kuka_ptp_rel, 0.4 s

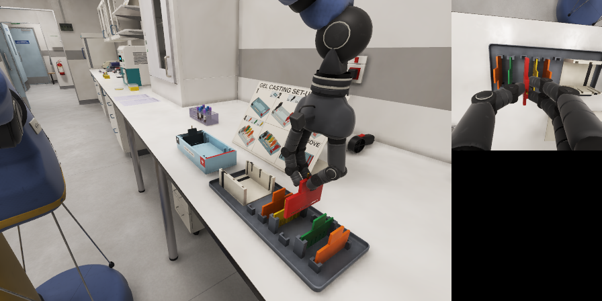R joints -7 128 -8 95 -69 38 20, 578 -760 152, 1 6 -100, 13 99 6, 2, tips 0 -13 176, 15 11 178, -15 11 178. Torso joints 555. Base. Camera 199 -951 397, 58 70 -42, 77 -64 -1

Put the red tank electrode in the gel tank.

PTP_REL {A1 0.50, A2 1.85, A3 5.41, A4 5.17, A5 -1.14, A6 0.87, A7 6.87}
GRIP(0.0)
